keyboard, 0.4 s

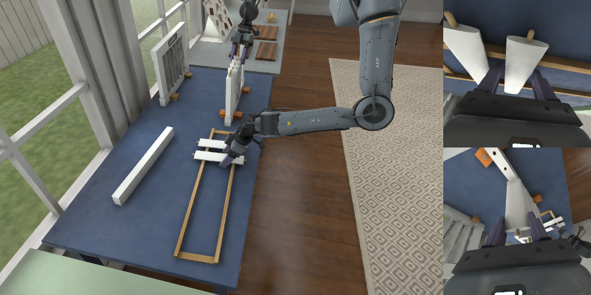R 76 540 1179, -21 94 -27, 79 0 -61, 47. L 16 743 731, -47 88 8, -16 0 -99, 66. Base. Camera 767, 0 68 73, 100 0 0

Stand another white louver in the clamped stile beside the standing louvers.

R> z11 L> r1 x40
